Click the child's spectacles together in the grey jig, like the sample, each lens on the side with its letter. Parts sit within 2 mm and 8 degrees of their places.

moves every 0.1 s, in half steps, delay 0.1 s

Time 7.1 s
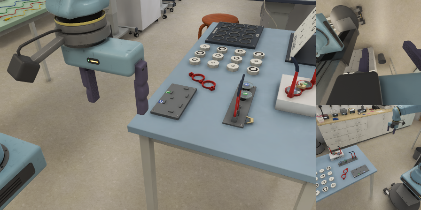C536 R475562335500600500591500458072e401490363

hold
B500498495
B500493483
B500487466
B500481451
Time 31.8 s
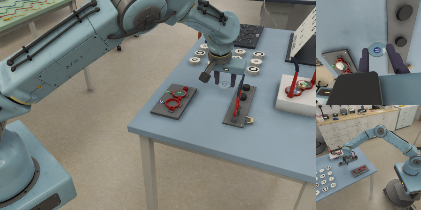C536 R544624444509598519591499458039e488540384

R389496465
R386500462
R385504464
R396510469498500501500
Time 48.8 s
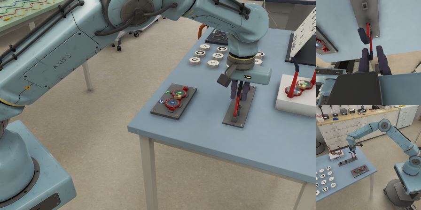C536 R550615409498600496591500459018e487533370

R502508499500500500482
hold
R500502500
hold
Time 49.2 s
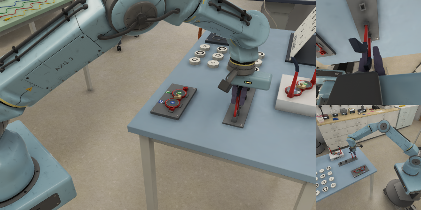C536 R551618408498600496591500459006e488534370

hold
hold
hold
hold
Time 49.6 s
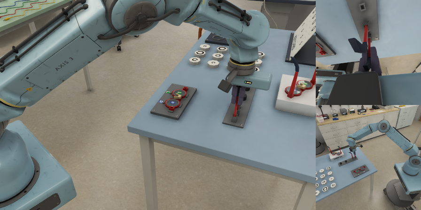C536 R551618408499600496591500459005e488534370

R500494500
R500484500
R500470502
R499464504500498500500
R490466514500486500500
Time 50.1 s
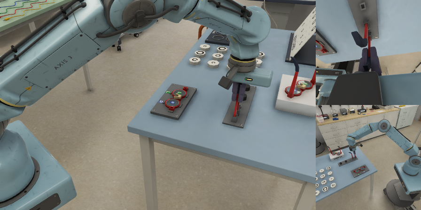C536 R551615408498600496591500459005e487533370

R479472526502470500500
R464474544502448499500
R451476562502430499500
R441480576502416500500e484482512
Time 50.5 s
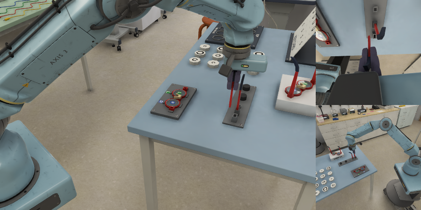C536 R546608414499600497598500481005e484528371

R436484581502410500500e488488515
R433486582502408500500e489490520
R433488582502408500500
R442494574504416501500
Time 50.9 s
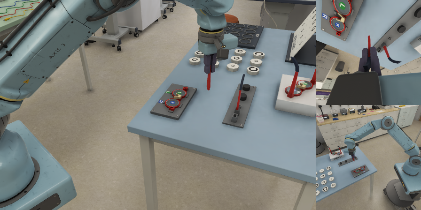C536 R532604431501600498589500546005e480525375

R448500565503426503500
R460506550501442502500
R472512536500460500500
R485514519500478500500
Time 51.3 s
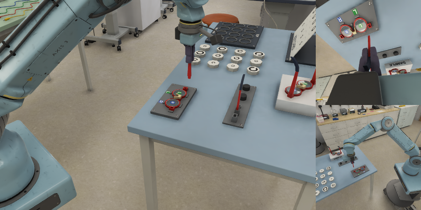C536 R521604445500600500551500586005e479525380

R492514508500490500500
R498510501
R500504500
hold
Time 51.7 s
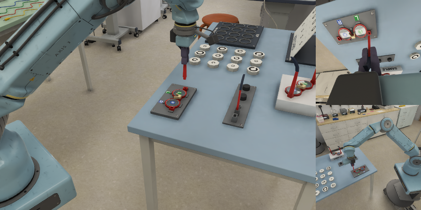C536 R518607448500600500540500591005e480527382

hold
hold
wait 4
R502516499
R502530499
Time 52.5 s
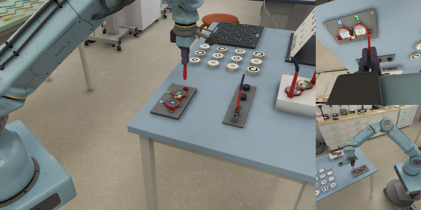C536 R519607448501600500541500591005e480527382

R502532499
R500524500
R500520500
R500516500
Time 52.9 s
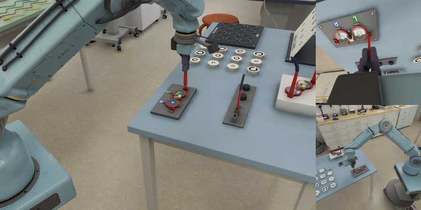C536 R519613448500600500541500591005e482529383

R500514500
R500514500
R500514500
R500516500
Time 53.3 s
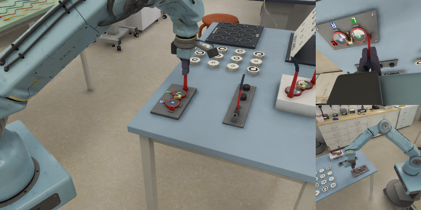C536 R519616448500600500541500591005e483531383

R500522500
R500526500
R500528500
R500528500500500502500
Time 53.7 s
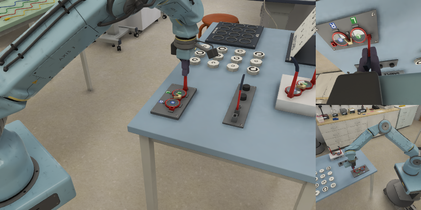C536 R519617448501600500541499591005e483531383

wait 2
R500514500e508510494
R500504500500500502510
R500502500
hold
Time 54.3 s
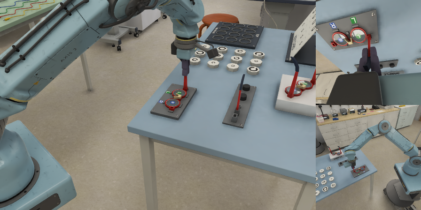C536 R519617448500600500541500591006e484532383

R500498500
hold
hold
hold
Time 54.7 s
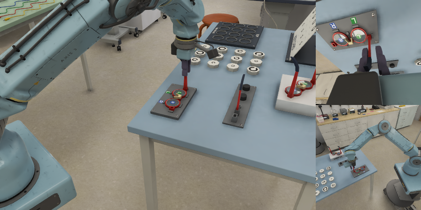C536 R519617448500600500541500591016e484532383

R503496497
R508492492
R518486486
R525480482500502500503
R528470478500518500500
